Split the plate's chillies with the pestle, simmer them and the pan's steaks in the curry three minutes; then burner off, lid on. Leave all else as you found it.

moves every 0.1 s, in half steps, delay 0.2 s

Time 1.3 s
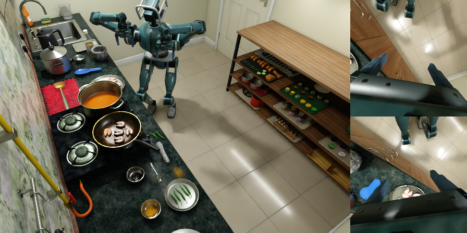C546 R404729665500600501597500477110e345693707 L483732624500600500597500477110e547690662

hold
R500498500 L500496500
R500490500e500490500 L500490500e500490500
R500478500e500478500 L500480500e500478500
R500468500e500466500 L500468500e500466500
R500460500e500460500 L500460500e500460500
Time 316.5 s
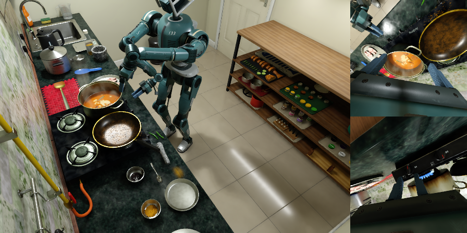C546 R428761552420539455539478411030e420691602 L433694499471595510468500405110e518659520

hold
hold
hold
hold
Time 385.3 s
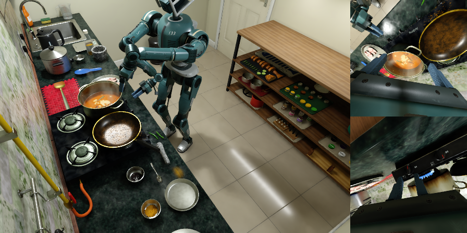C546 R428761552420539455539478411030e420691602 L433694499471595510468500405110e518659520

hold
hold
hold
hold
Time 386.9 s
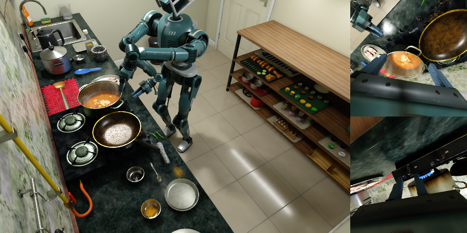C546 R428761552420539455539478411030e420691602 L433694499471595510468500405110e518659520

hold
hold
hold
hold
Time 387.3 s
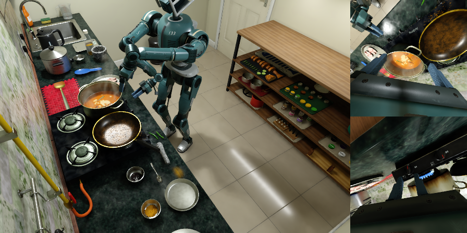C546 R428761552420539455539478411030e420691602 L433694499471595510468500405110e518659520

hold
hold
hold
hold
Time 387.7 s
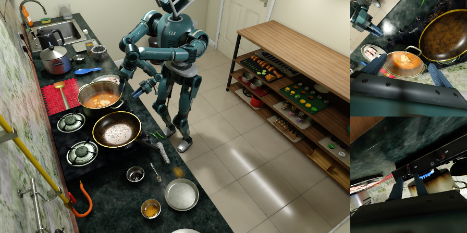C546 R428761552420539455539478411030e420691602 L433694499471595510468500405110e518659520

hold
hold
hold
hold
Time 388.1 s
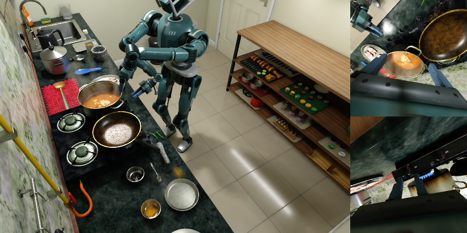C546 R428761552420539455539478411030e420691602 L433694499471595510468500405110e518659520

hold
hold
hold
hold
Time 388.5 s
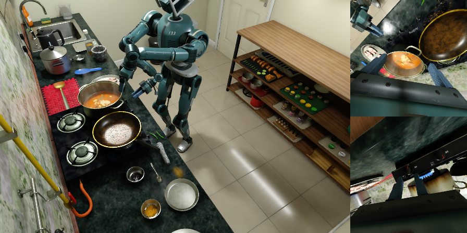C546 R428761552420539455539478411030e420691602 L433694499471595510468500405110e518659520

hold
hold
hold
hold
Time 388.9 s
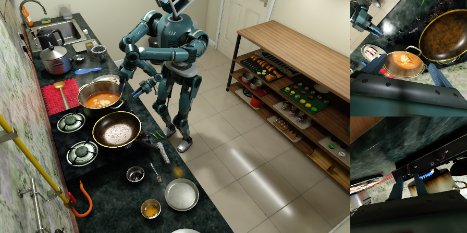C546 R428761552420539455539478411030e420691602 L433694499471595510468500405110e518659520

hold
R484508490
R466516482
R455522476
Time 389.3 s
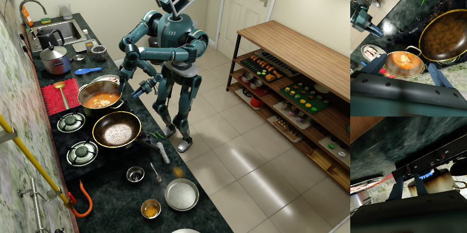C546 R427762552420540455539478411030e420691602 L433694499471595510468500405110e518659520

R455522476
R460518479
R469514482
R484508490
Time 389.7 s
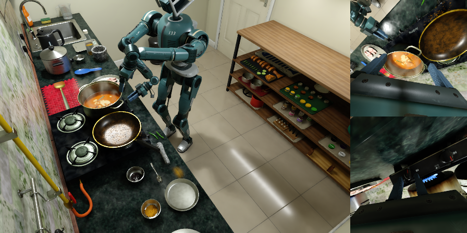C546 R418766547420539455539478411030e418693604 L433694499471595510468500405110e518659520

R495504497
hold
R500500500500500500497
hold
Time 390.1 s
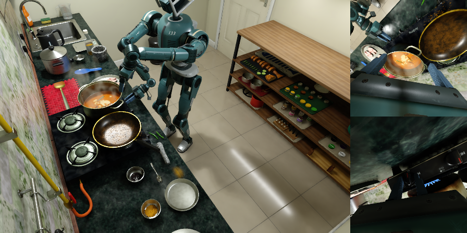C546 R415768545420539455539478411030e417693604 L433694499471595510468500405110e518659520

R501500502500500500497
R503500500500500500497
R500500500500500500497
R500500500500500500497
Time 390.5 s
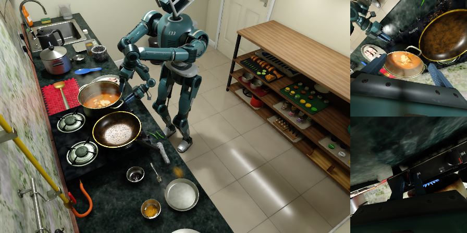C546 R415768545420539455539478411024e417693604 L433694499471595510468500405110e518659520

R500500500500500500497
R500500500500500500497
R500500500500500500497
R500500500500500500497
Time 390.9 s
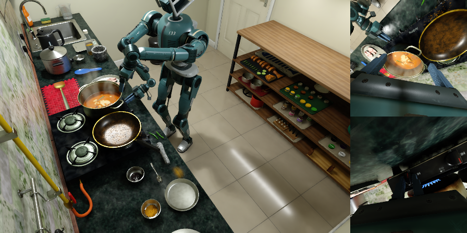C546 R415768545420539455539478411018e417693604 L433694499471595510468500405110e518659520

R500500500500500500497
R500500500500500500497
R500500500500500500497
hold
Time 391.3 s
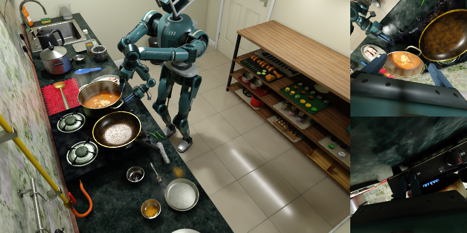C546 R415768545420539455539478411012e417693604 L433694499471595510468500405110e518659520

R500500500500500500497
hold
hold
R500500500488508492500
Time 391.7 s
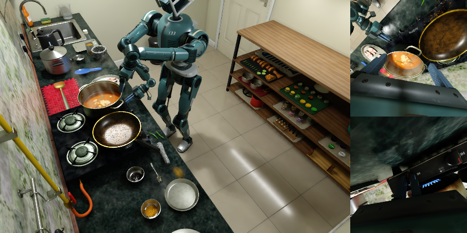C546 R415768545420539454540478411012e417693604 L433694499471595510468500405110e518659520

R500500500474514485500
R500500500459522477500
R500498500447528469500
R500498500440530465507
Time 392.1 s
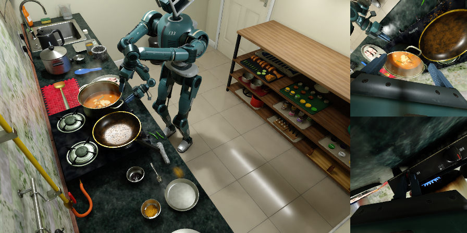C546 R415768545420539454532464413013e416696605 L433694499471595510468500405110e518659520

R499498498440530465500
R499498498440532465507e492520509
R499498498440532465500e498502501
R499498498441530466500e500500500
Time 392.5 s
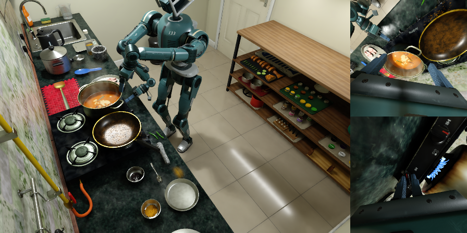C546 R415768545420539454502425434015e413701609 L433694499471595510468500405110e518660520

R499498498441530466500e498506504
R499498498440530465500e497502503
R499498498440530465500e502500499
R499498498440530465500e503498497
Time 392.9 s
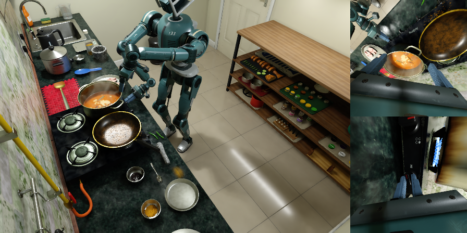C546 R415768545420539455470408474015e412702609 L433694500471595510468500405110e518659520

R499498498439530466500e502496499
R497498497439530466500e500494497
R495498497440530465500e497504503
R495498497440530465500e497502503
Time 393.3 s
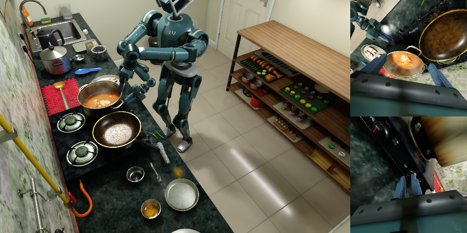C546 R415768546420539455447418523015e413702609 L433694500471595510468500405110e518660520

R495498497441530466500e500498500
R495498497440530467500e500498500
R493498498439530466507e500500500
R493498498439530466500e500494497
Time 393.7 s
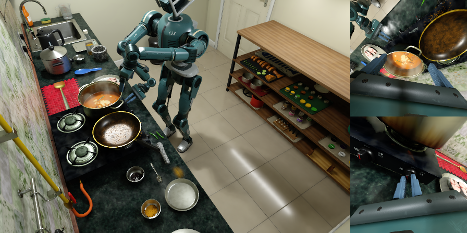C546 R416768545420540455440452564013e413702609 L433694499471595510468500405110e518659520

R493498498441530466507e500500500
R495500497454524474507
R496500498466518479507
R496500498481510490500
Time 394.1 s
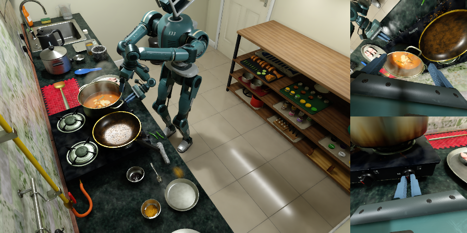C546 R415768545420539455451500587011e412703609 L433694499471595510468500405110e518659520

R496500498490504495507
hold
hold
hold
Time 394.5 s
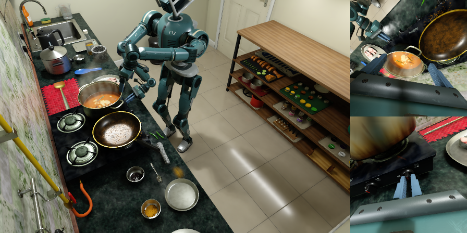C546 R415768545420539455456512589014e412704610 L433694499471595510468500405110e518659520

hold
R500500500500500500500
hold
hold
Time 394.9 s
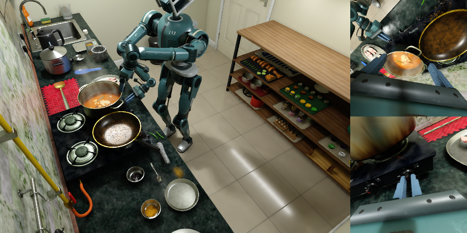C546 R415768545420539455456513589014e412704610 L433694499471595510468500405110e518659520

hold
R500500500499500498516
hold
hold
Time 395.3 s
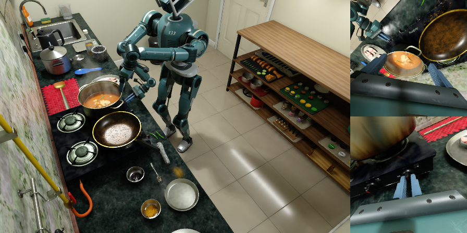C546 R415768545420539455456512589014e412704610 L433694499471595510468500405110e518659520

hold
hold
hold
R510496505e503492495
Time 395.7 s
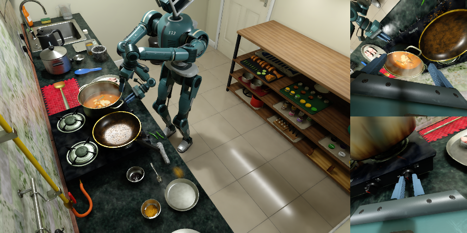C546 R415768545420539455456512589029e412704610 L433694499471595510468500405110e518659520

R530484519e512476484
R548474528e518478481
R554472532e517486486
R546476529
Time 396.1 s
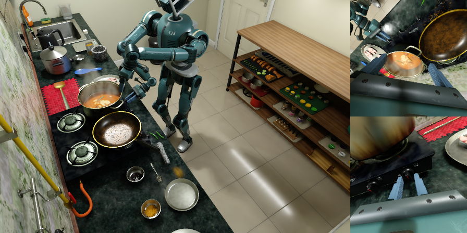C546 R419765548420539455456513589030e413701608 L433694499471595510468500405110e518659520

R526488515
hold
hold
hold
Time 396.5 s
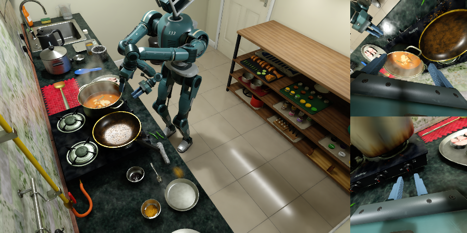C546 R427761552420540455456513589030e415700607 L433694499471595510468500405110e518659520

hold
hold
hold
R491472502495500491507e484462503 L519510486496508495494
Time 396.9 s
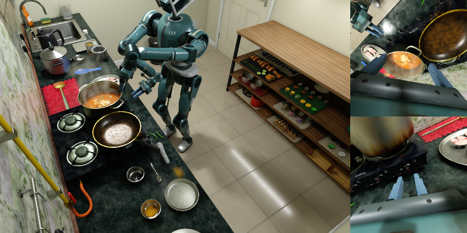C546 R427762552420540455456513589030e415700607 L433694499471595510468500405110e518659520

R482442507490502482517e461434516 L542522472492516491485
R474418509486502475500e444426533 L561532458490522488500
R472412511486502472515 L570538450488526484488
R469404511487502469500 L576540447488528484500
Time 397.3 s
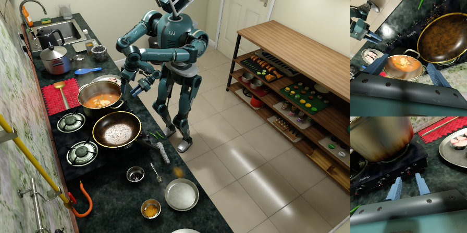C546 R425754553423544453458521588046e408689610 L439697495475597509461498408095e521661519

R469404511485502468511 L578540446490528482491
R469404511485504468500 L576538447490528482500
R469404511488504468511e451454574 L573536450490528482494
R471404512489504469500e459454575 L563532456493522485500
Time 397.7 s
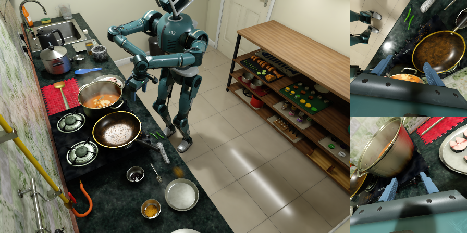C546 R419733556434555449467540586067e394678625 L455706484489599504442497418078e527664516

R471404512489506469511e465458575 L548524467495516488500
R471404512491506468500 L527514482496510493500
R469402511492506467511
R471404512492508467500
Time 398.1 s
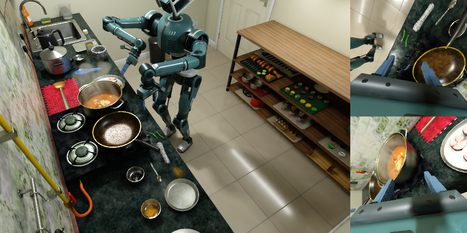C546 R412713558446565446481553583086e387669641 L467712475499600500430500428072e531666516

R471404512492508467510
R471404512494510466500
R468408512495510464505e498476534
R466428513496512461500
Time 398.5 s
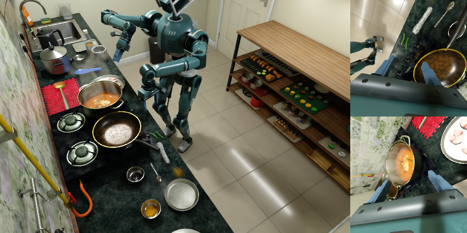C546 R406692561461573445500560580105e384665652 L468712475500600500430500429072e531666516

R463450516496512459500
R462480517497514457500
R461498516500514457500
R461506516503516458500
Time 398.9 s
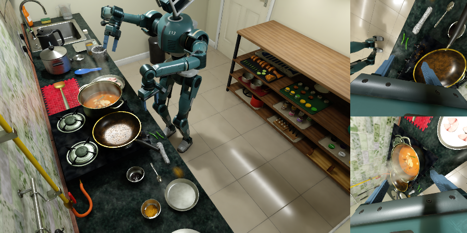C546 R399678564479581445525559577110e383664658 L468712475500600500430500429072e531665516

R461506516505516456500
R462506517506516458500
R462504517507516459500
R462504517509516458500
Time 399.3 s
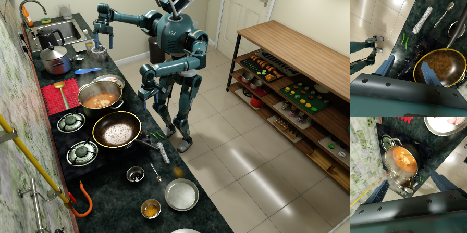C546 R391679568500585447551545573110e381669662 L468712475500600500430500429072e531665516

R462504517512516458500
R462504517513514460500
R466502516514514464500
R472502514514512470500
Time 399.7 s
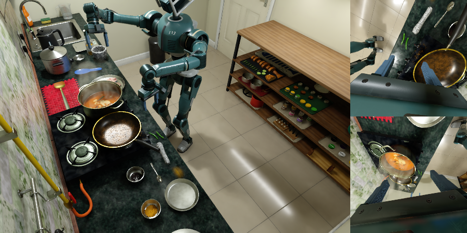C546 R382680572520585452570522568110e381671661 L468712475500600500430500429072e531665516

R479502510510510478500
R488502505505506488500
hold
hold
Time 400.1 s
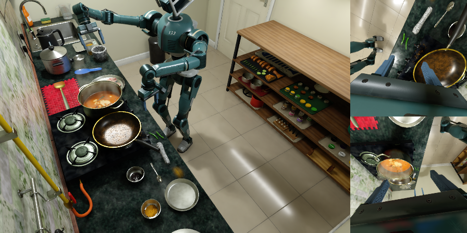C546 R377680574534584457578501563110e381671659 L468712475500600500430500429072e531665516

hold
R500500500
B500502500
B501504499
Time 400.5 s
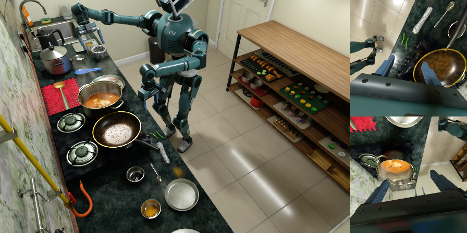C546 R377680574534583457578501563110e381671659 L468712475500600500430500429072e531665516

B501505499
B502507498
B502509498
B502511498
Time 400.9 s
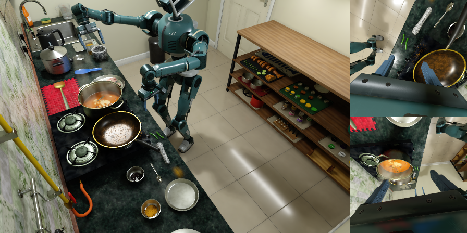C546 R378680573534583457578501563110e383671658 L468712474500600500430500429072e531665514

B502513498
B503515497
B504516496
L499500498 B504517496
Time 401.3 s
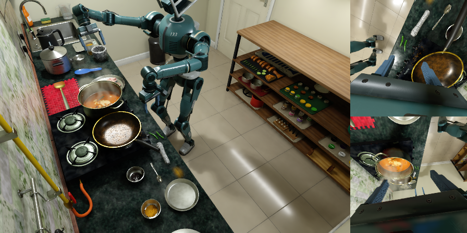C546 R380680570534583456578501562110e386671654 L470712470500600500429500429072e534665509

B504519496
B504521496
B504523495
B505524495
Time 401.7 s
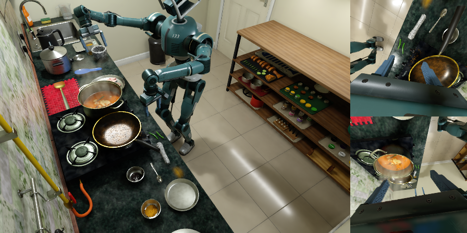C546 R383680565533583456579501561110e390671649 L472712464500600500428500430072e536665502

B506526494
B506527494
B506528494
B506530494
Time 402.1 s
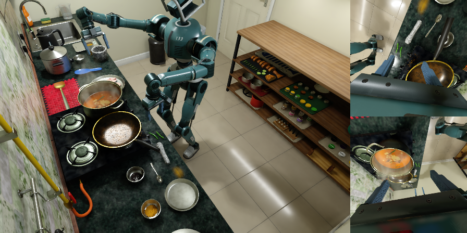C546 R388680558532583455580501560110e397671641 L475712455500600500427500431072e540665492

B506531493
B507532493
B507534493
B507535493
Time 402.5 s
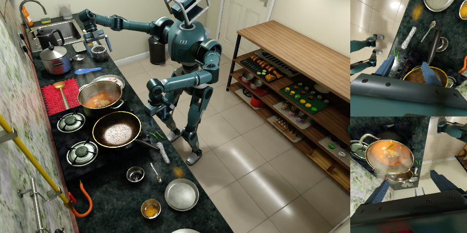C546 R394680549532583455581501558110e404671632 L479712445500600500426500433072e545665480

B507535492
B508536492
B508537492
B508538492
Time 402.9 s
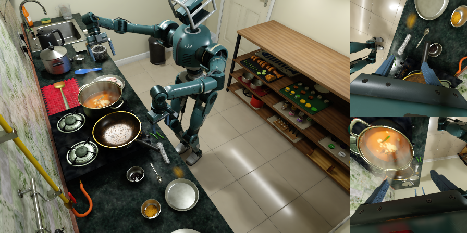C546 R401680539531583454583501556110e413671621 L483712433500600500424500434072e550665466

B508539492
B508540492
B509541491
B509540491
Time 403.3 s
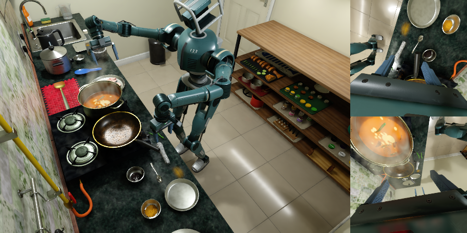C546 R407680528529583453584501554110e422671609 L487712419500600500423500436072e555665451

B509540491
B508541491
B508541492
B509542492
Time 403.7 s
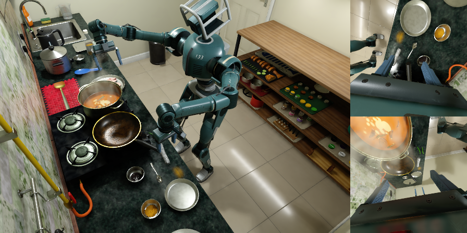C546 R414680515528583453585501552110e431671597 L491712405500600500421500438072e559665435

B509542491
B509541491
B508541491
B509541491
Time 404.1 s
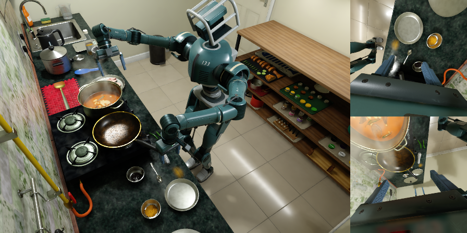C546 R421680502527583452587501550110e440671583 L495712390500600500420500440072e564665418

B509541491
B509541492
B508540492
B508540491
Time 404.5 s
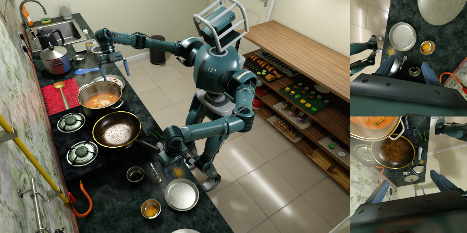C546 R427680489526583451588501548110e448671570 L498712375500600500418500443072e568665402

B508539491
B508538492
B508537492
B508537492
